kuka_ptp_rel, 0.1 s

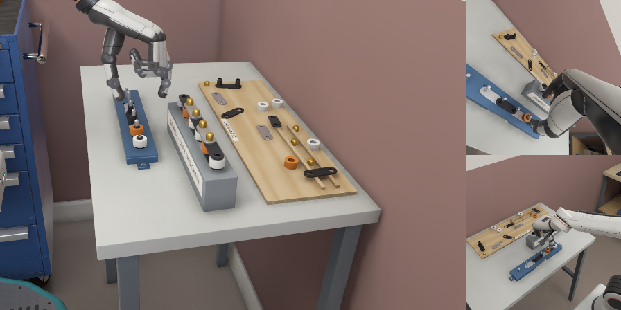R joints -15 -24 129 -46 49 17, 493 37 966, 4 -24 -97, 100 -1 5, 43, tips 21 22 177, 22 111 178, 9 61 105, -14 57 94, -31 55 85. Torso joints 364. Base. Camera 373 -928 1392, 28 81 -51, 96 -28 8

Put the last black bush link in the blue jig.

PTP_REL {A1 -1.82, A2 3.74, A3 -4.13, A4 -1.51, A5 1.92, A6 1.87}
GRIP(43.2)
